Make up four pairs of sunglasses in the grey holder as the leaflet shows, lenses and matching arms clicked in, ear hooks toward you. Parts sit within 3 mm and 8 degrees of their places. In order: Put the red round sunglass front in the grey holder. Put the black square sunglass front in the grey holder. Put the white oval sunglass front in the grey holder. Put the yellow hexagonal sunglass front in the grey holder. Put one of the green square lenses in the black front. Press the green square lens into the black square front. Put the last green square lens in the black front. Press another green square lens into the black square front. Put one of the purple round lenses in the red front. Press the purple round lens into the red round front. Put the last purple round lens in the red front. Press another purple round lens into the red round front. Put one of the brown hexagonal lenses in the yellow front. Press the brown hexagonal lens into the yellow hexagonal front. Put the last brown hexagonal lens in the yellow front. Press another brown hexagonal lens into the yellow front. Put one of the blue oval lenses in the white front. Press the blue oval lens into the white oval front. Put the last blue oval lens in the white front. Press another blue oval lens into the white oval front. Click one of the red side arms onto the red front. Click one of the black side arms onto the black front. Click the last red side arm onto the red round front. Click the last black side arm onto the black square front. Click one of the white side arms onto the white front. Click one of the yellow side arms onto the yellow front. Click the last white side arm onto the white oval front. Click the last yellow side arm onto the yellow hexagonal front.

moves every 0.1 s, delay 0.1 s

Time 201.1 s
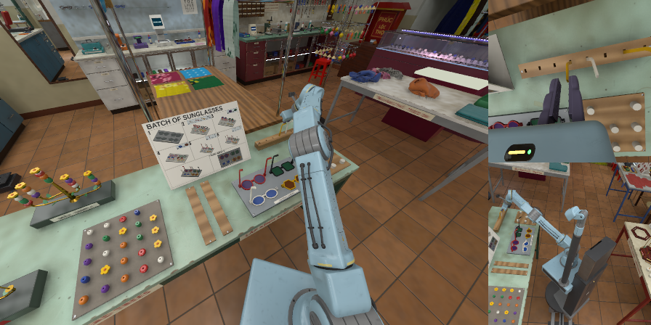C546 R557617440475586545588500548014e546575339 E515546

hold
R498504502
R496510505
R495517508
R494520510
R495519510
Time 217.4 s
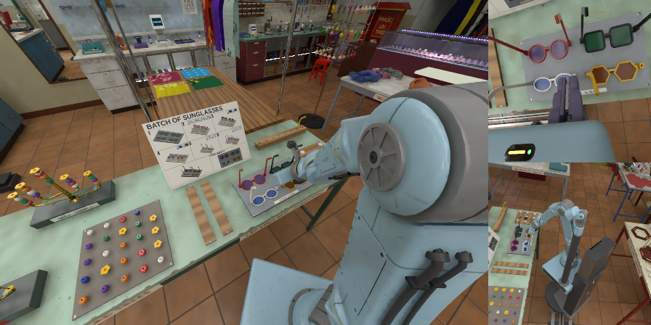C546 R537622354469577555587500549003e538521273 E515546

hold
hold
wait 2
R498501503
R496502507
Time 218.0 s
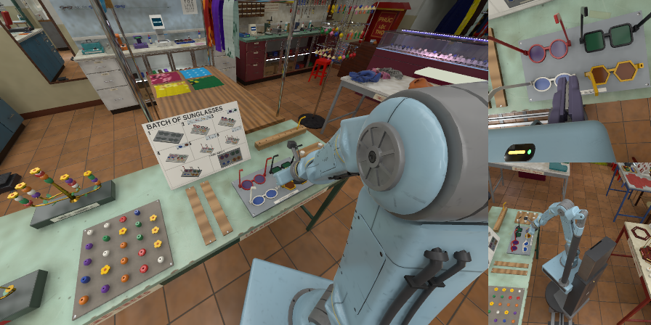C546 R537622354469577555587500549003e538521274 E515546

R497505507
R499507504
R499506502
R499505500
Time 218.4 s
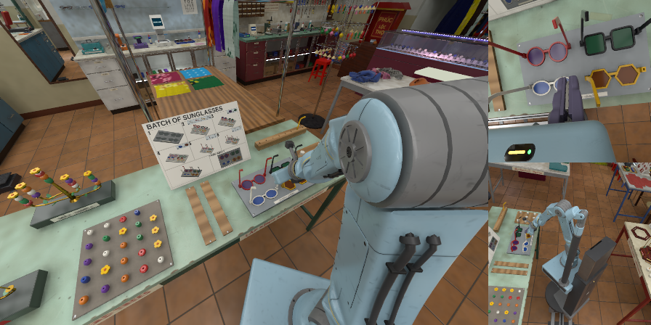C546 R536624356469577556587500549003e535523277 E515546

hold
R500501500
hold
hold
R499504501
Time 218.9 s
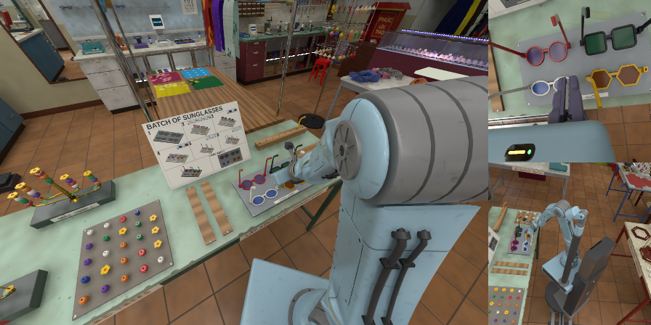C546 R536625356469577555587500549003e535523278 E515546

R499507501
R499509502
R499511502
R498512502
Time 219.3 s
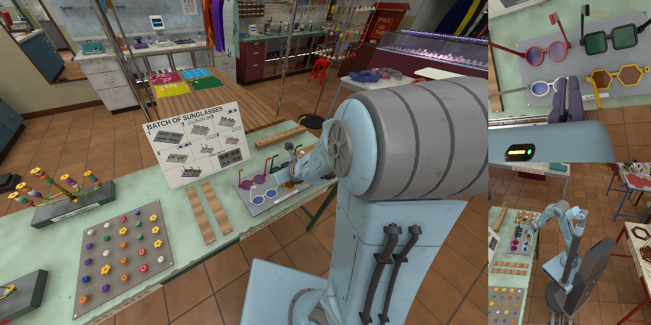C546 R536626357468576556587501549004e534524280 E515546

hold
hold
hold
R499505500
R500501499
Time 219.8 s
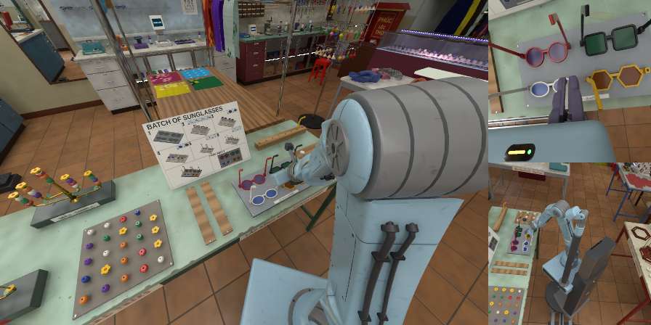C546 R536626357468576556587501549003e534524280 E515546

R500500499
R500500499499500499513
hold
hold
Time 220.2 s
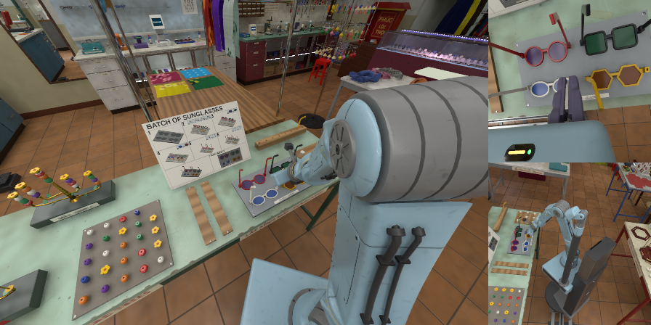C546 R536626356469577556587500549009e534523279 E515546

hold
hold
hold
R502499501
R505496501
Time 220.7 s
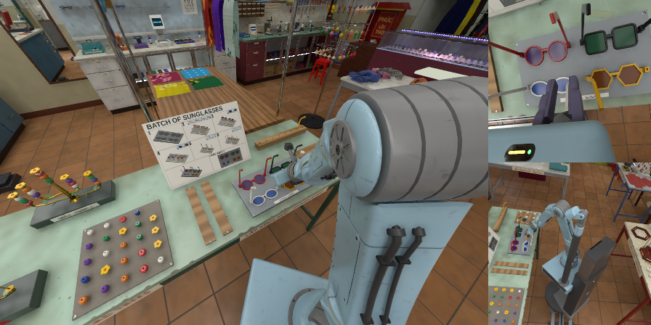C546 R536626356469577555587500549019e535523279 E515546

R508487496
R509477490
R510470485
R511468487501500500500
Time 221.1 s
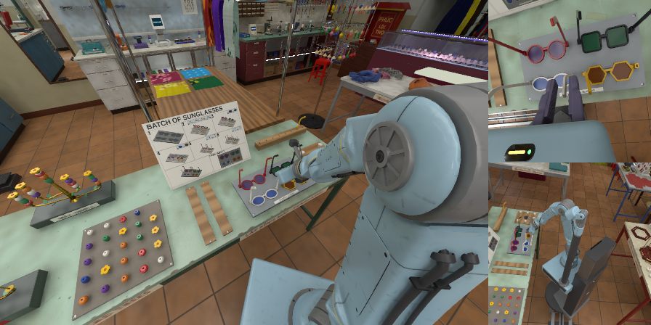C546 R540617353469577555587500549019e543520268 E515546

R516474499503500501500
R521484515504500502500
R528494534506500504500
R533500547508500505495
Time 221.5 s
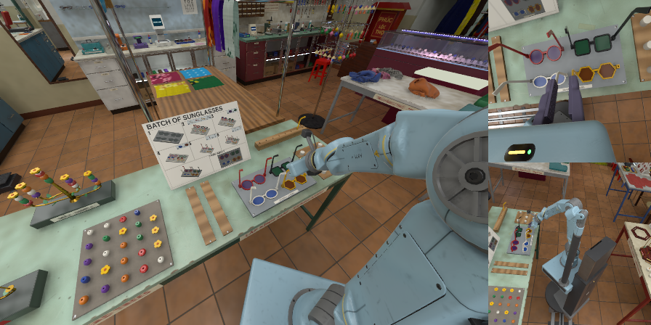C546 R549609358466572560587500549019e545519269 E515546

R536503554510500505500
R536503553510500505500
R537502553510500506500e504528560
R535503553510500506500
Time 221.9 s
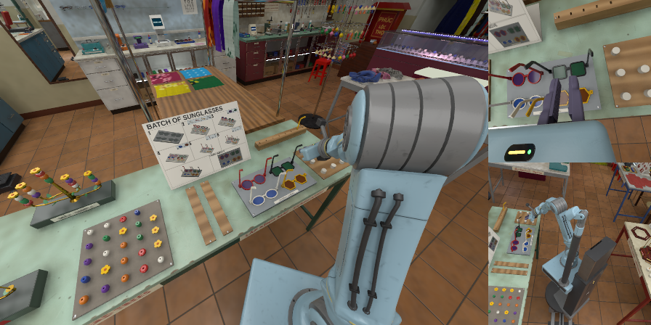C546 R565610381461561569587500549014e543529295 E515546

R533505554511501506500
R528507555511501505500
R522511558510500505500
R517514559510500505500
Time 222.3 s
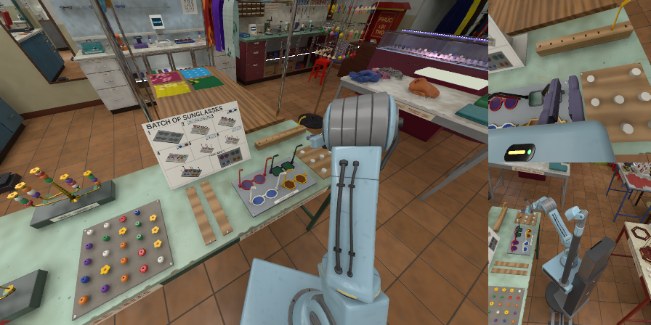C546 R577613405457547577587500549014e551545317 E515546

R516515559510501505500e517546542
R515515559510501506500e518550539
R514515558510501506500e521552534
R515514556509501505500e525553530
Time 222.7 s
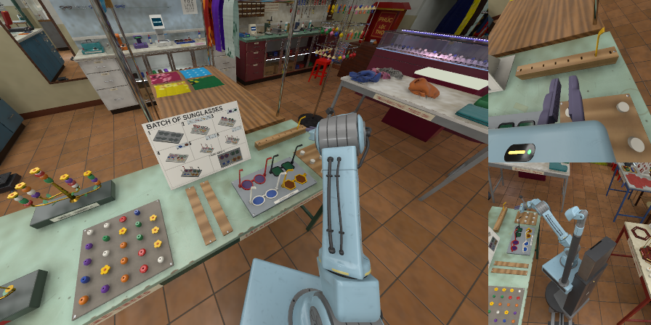C546 R584619431454532583587500548014e560566334 E515546

R513513551508500504500e525553525
R512511545508500504500e524553520
R509509534506501503500
R504504519504501502500
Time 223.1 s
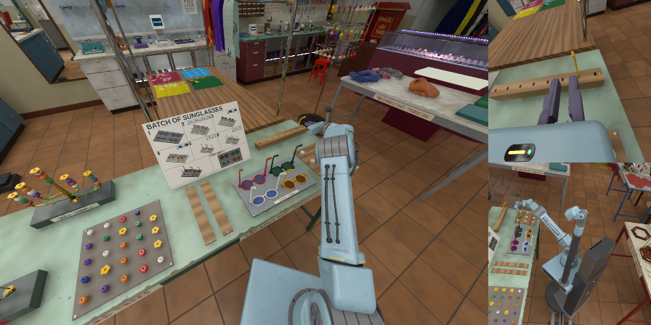C546 R589625448452522585587500549014e568583341 E515546

R500500508
hold
R500500500
hold
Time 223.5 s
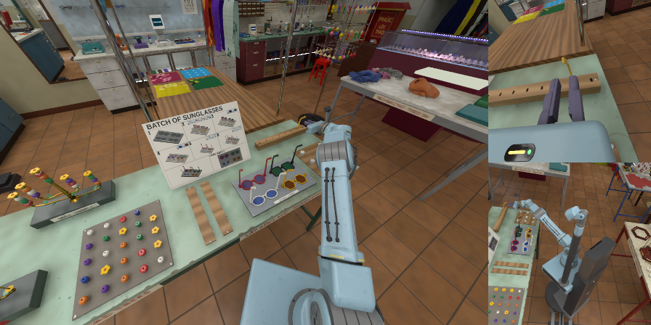C546 R590625451453519586588500548014e571590343 E515546

hold
hold
R497501505
R494502510
R491504516
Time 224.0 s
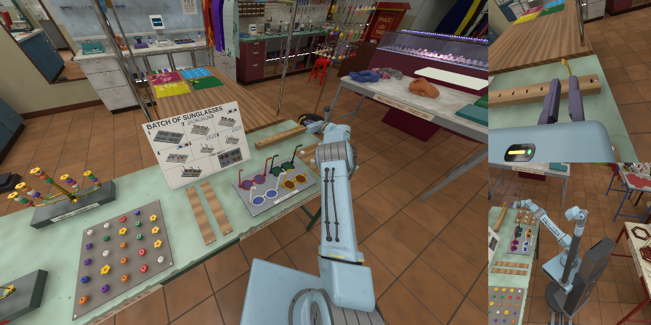C546 R589626454453519586588500548014e571592343 E515546

R489504520501500501500
R489505520
R492504516
R494502510
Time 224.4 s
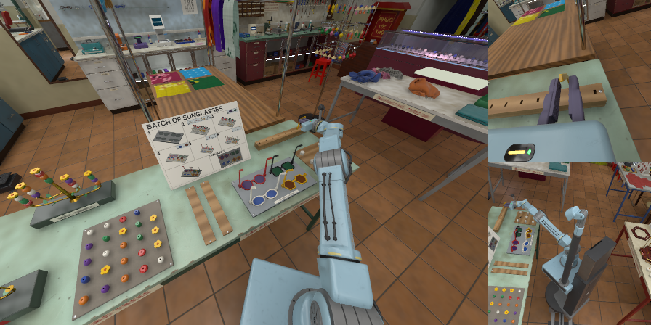C546 R584627462452518586587500548014e574603345 E515546

R496501506
R498500503
hold
hold
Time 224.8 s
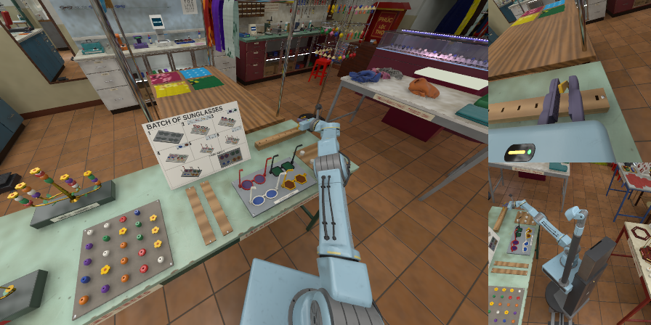C546 R583628463452518586588500548014e575606345 E515546

hold
R500500500500500500486
hold
hold
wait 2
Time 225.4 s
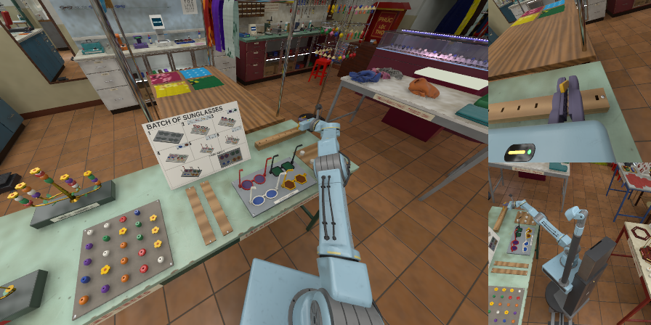C546 R583628463452518586588500548004e575606345 E515546

hold
hold
hold
R501493500
R501485500
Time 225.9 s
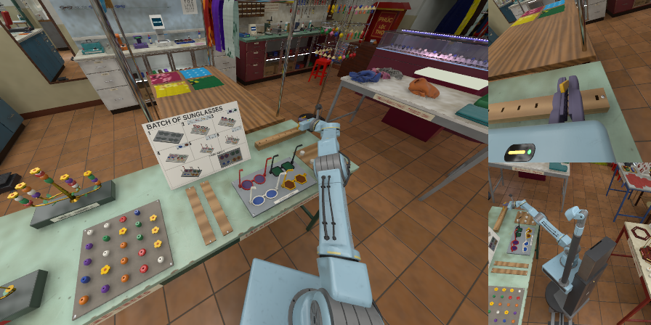C546 R583628463452518586587500548003e575606345 E515546

R501479499
R501477499
R502476497
R504479493
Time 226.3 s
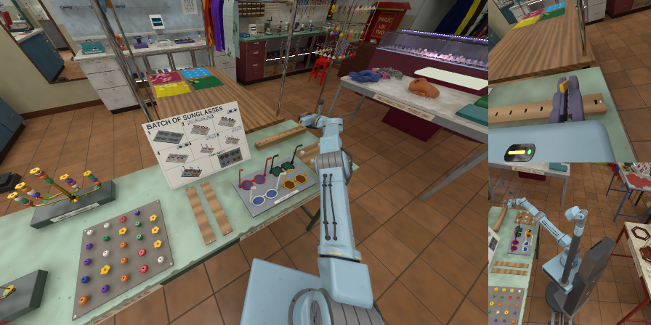C546 R584619463452518586588500548003e575600344 E515546

R507485484
R511492476e485463492
R507497469499500499500
R501501467
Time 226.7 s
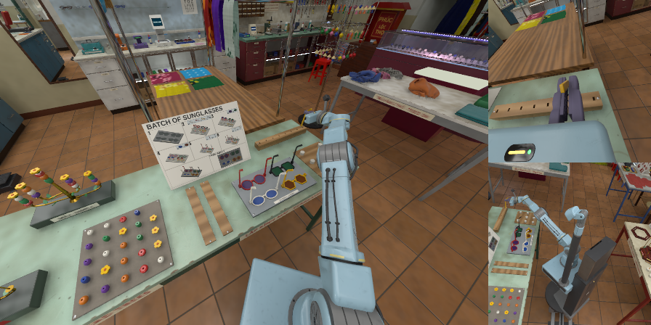C546 R587613456453518586588500548003e571589343 E515546

R496502464
R494504459499500500500
R491505455e484464483
R490506450498499499500e485465481
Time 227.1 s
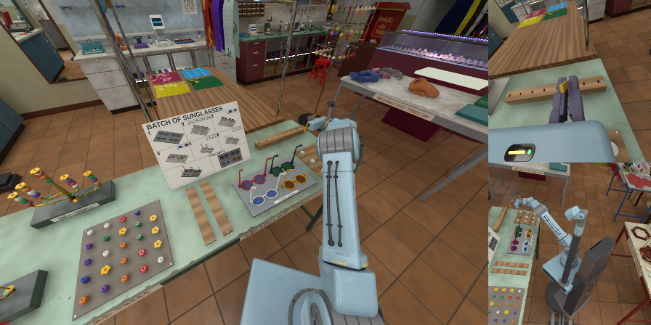C546 R586614441453519586588500548003e564572337 E515546

R490507445e488465478
R490506442
R488507440498499499500
R488507440
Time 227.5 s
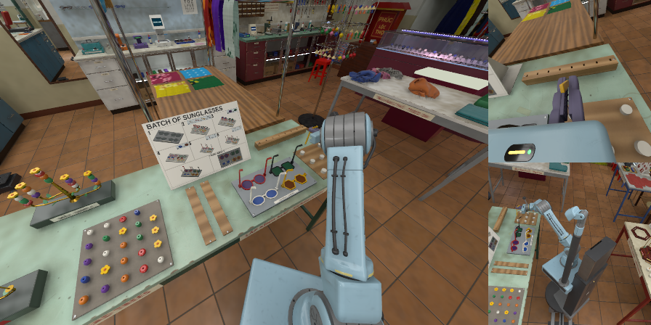C546 R582616417453520586588500548003e559557327 E515546

R489507440
R490507441498500499500
R489507441e500479477
R490506448499499499500
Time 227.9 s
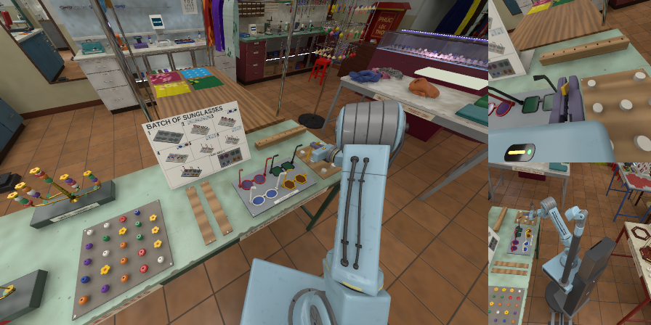C546 R577619388454523586588500547003e559542313 E515546

R493504465
R497503480
R498502492
hold
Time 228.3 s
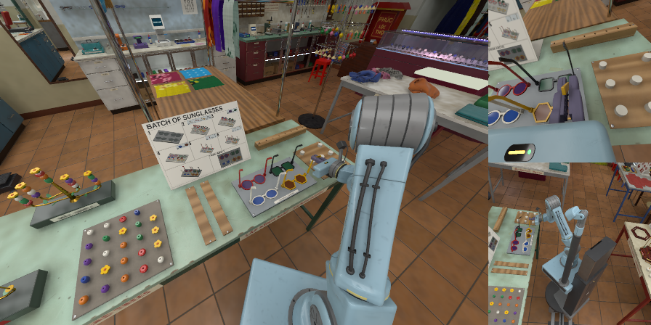C546 R574620374454524585588499548003e560539310 E515546

R500500500
hold
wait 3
R499498503
R497497506
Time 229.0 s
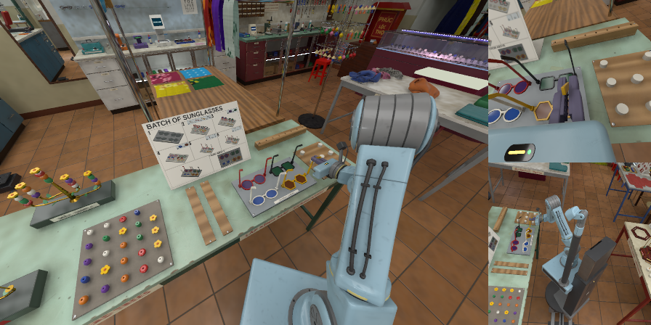C546 R574620375453524585588500548003e560539309 E515546

R497500505
R498504503
R499506502
R500505501
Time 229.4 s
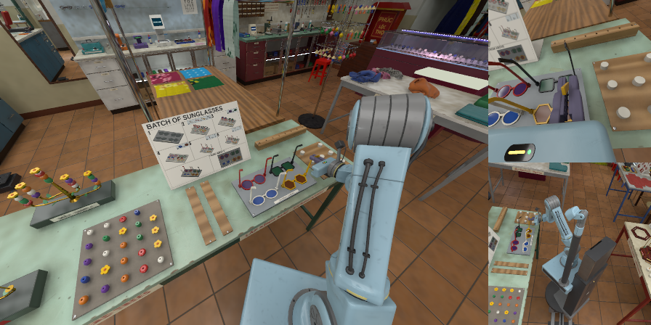C546 R573621376453524585588500548003e559539310 E515546

R500503500
hold
hold
R500503500499500500500
R500506500
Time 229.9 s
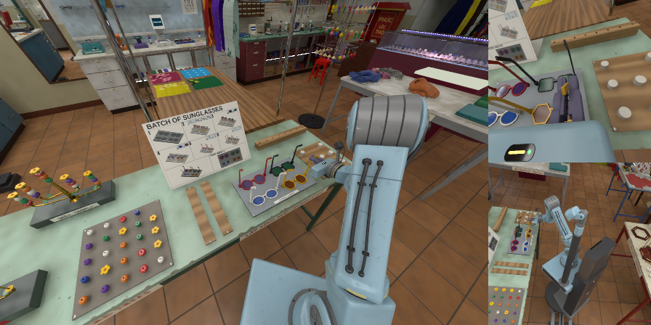C546 R573622376453524585588499548003e559540311 E515546

R499509501
R499511501
hold
hold
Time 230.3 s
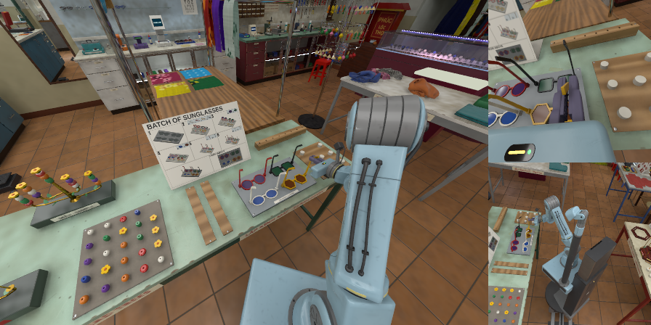C546 R573622377454522586588499548003e560541313 E515546

R498512501
R498513501
hold
hold
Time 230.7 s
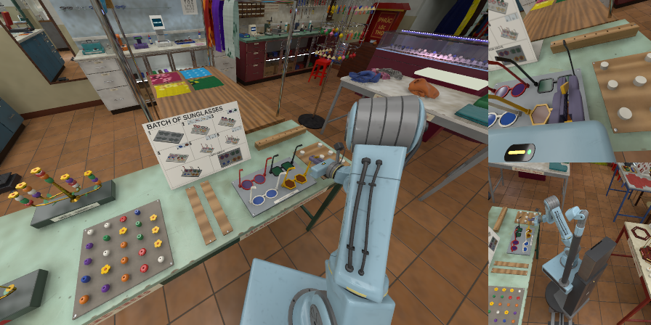C546 R573622377454522586588499548003e560541313 E515546

R499507500
R500502499
R500501499
R501501499498500499513
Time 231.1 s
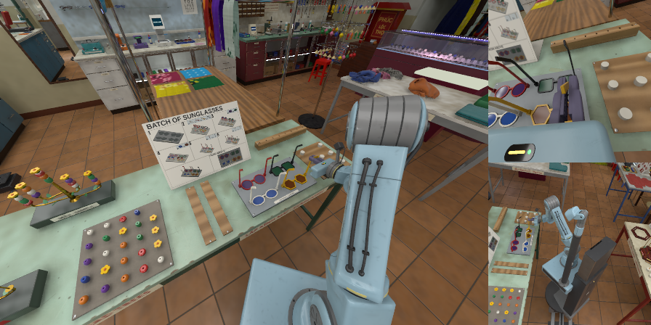C546 R573622376453523585588500548003e560540311 E515546

hold
hold
R500500500500500500500
hold
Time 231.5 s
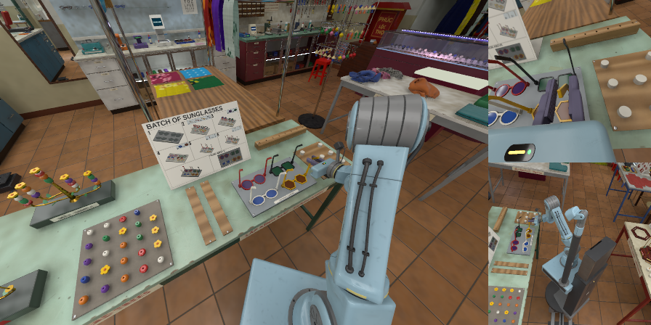C546 R573622376454524585588500548019e559540311 E515546

hold
hold
hold
R500500500500500500481
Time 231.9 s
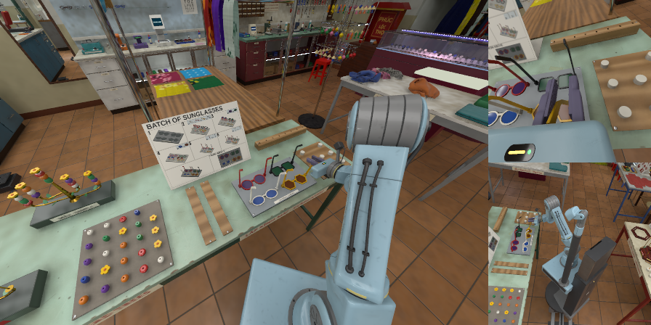C546 R573622376453524585588500548019e559540311 E515546

hold
hold
hold
hold
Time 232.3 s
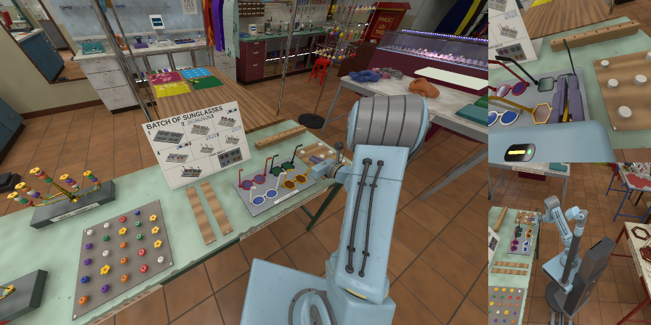C546 R573622376453524585588500548003e559540311 E515546

hold
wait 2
R500499501
R499497502499500500500
R497498504496500498500
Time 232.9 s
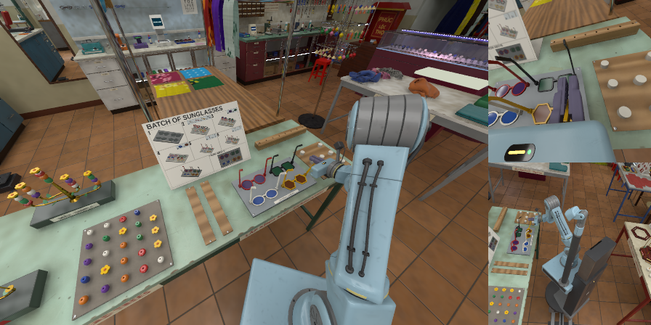C546 R573622377453525585588500548003e559540311 E515546

R496499506493500496500
R496500509491500495500
R496501509491501495500
R496501508492501496500
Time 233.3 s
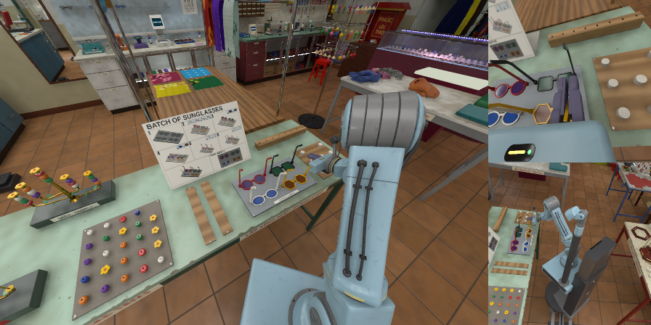C546 R571622380456538581588500548003e553538309 E515546

R497500506494500497500
R499500503496500498500
hold
hold
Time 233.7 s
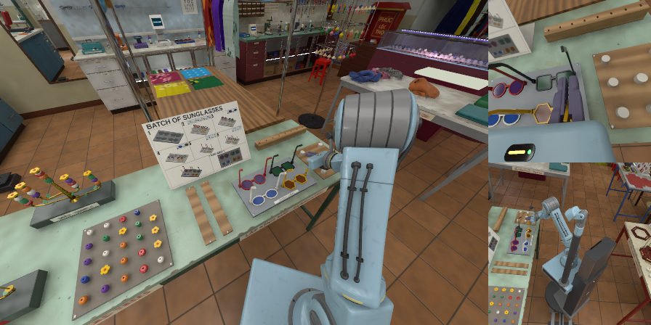C546 R570622382457544579588500548003e551537308 E515546

hold
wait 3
R500502500
R500503500
R500504500
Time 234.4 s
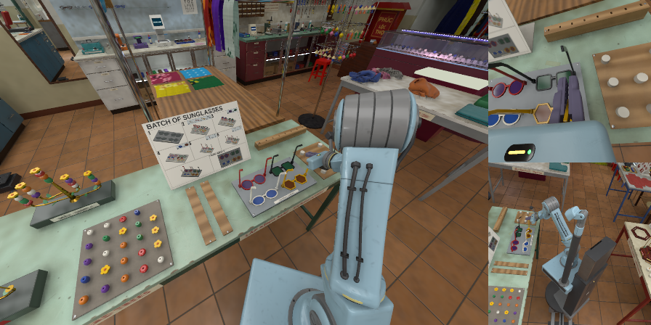C546 R570622382457544579588500548003e551537308 E515546

R500505500
R500505501
R500503500
R500501500
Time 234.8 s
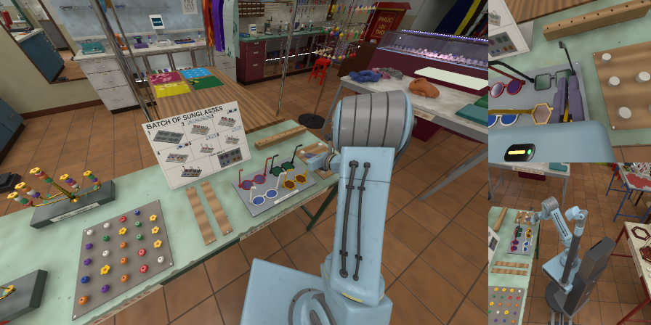C546 R570624382457544579588500548003e551538309 E515546

hold
hold
R500503500
R499506501
R499508501
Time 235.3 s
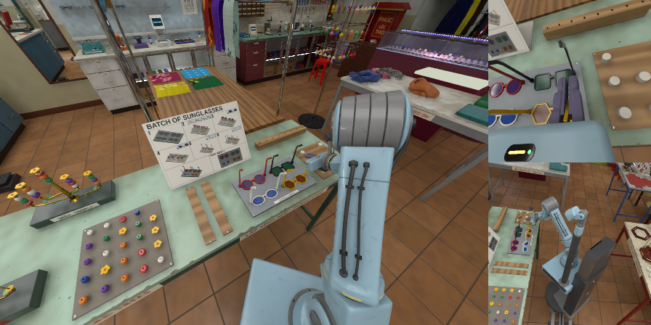C546 R570625382457544579588500548003e551539310 E515546

R499510501
hold
R498509502
hold
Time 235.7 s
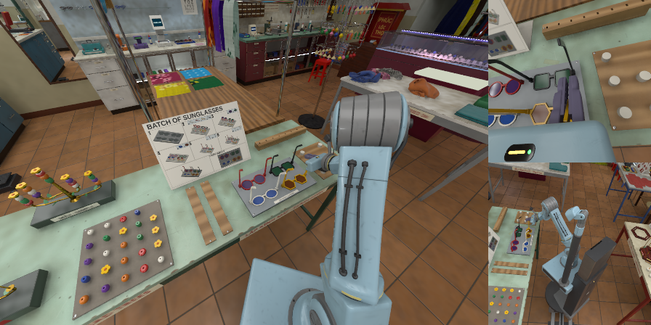C546 R570625382457544579588500548003e551539311 E515546

hold
R499505501
R499501500
R499500500
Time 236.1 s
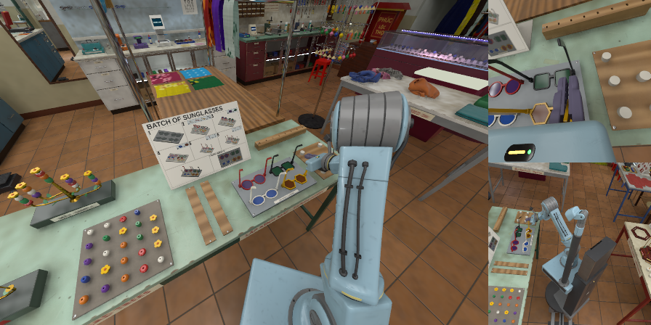C546 R570625382457544579588500548003e551539310 E515546

R500500500500500500513
R500500500
hold
hold
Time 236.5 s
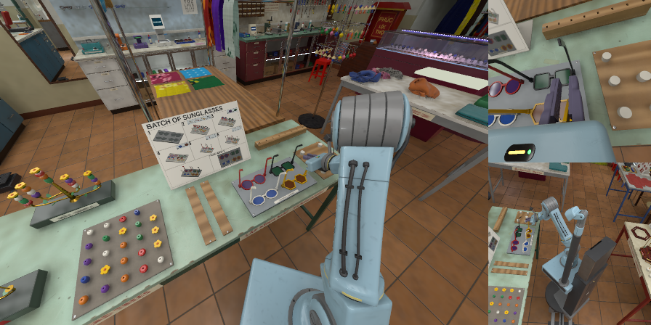C546 R570625382457544579588500548019e551539310 E515546

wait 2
R502500499
R505498498
R509494492
R512490485
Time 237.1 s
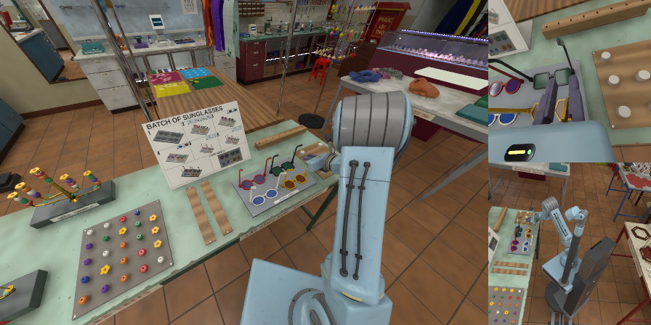C546 R571625381457544579588500548019e552539310 E515546

R515485478e507488484
R518479475
R522472478
R528466484500500500531
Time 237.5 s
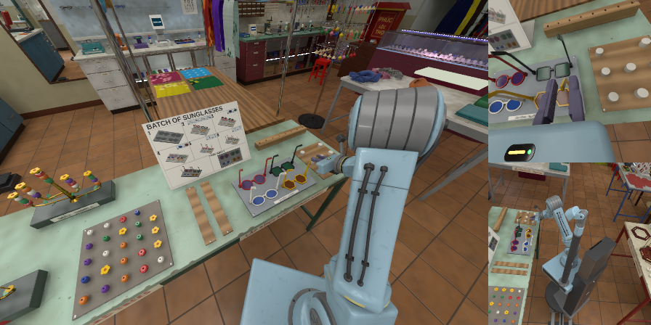C546 R579617371457544579588500548019e556532299 E515546

R536462491
R542463494
R539474496
R529485497
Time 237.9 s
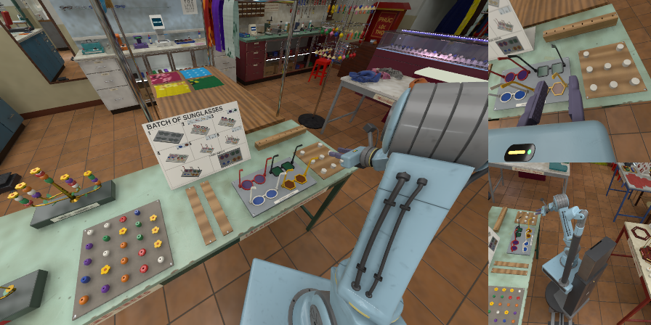C546 R595601367457544579588500548049e562528293 E515546

R515494499
R505498500
hold
hold
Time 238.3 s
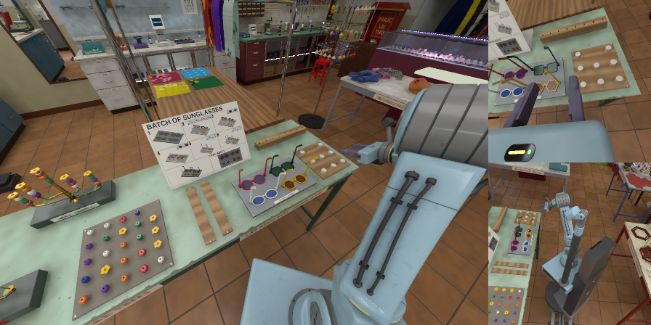C546 R601598366457544579588500548050e564529293 E515546

hold
hold
hold
hold
